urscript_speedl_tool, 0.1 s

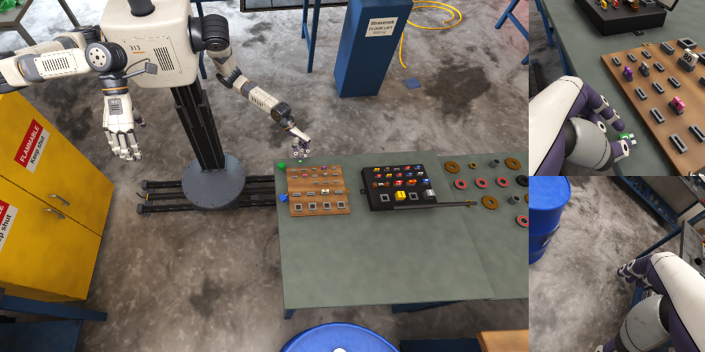R -378 639 498, 0 100 0, 7 0 -100, 96, tips 15 -12 123, 21 106 124, 4 106 125, -13 107 122, -28 104 102. L 124 1110 749, -7 77 -64, -99 0 11, 2, tips 15 -34 124, 16 -59 125, 6 -44 74, -10 -40 66, -21 -39 60. Base. Camera 2019, -3 86 50, 100 4 0

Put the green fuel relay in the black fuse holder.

speedl(in_tool([0.000, 0.000, 0.000, 0.00, 0.00, 0.00]), a=5) # right
rq_move(0) # right
set_thumb([0.000, 0.000, 0.000]) # right
set_index([0.000, 0.000, 0.000]) # right
set_middle([0.000, 0.000, 0.000]) # right
set_ring([0.000, 0.000, 0.000]) # right
set_little([0.000, 0.000, 0.000]) # right
speedl(in_tool([-0.025, 0.001, 0.032, 0.00, 0.00, 0.00]), a=5) # left
rq_move(249) # left
set_thumb([0.000, 0.000, 0.000]) # left
set_index([0.000, 0.000, 0.000]) # left
set_middle([0.000, 0.000, 0.000]) # left
set_ring([0.000, 0.000, 0.000]) # left
set_little([0.000, 0.000, 0.000]) # left
set_base([0.000, 0.000, 0.00])
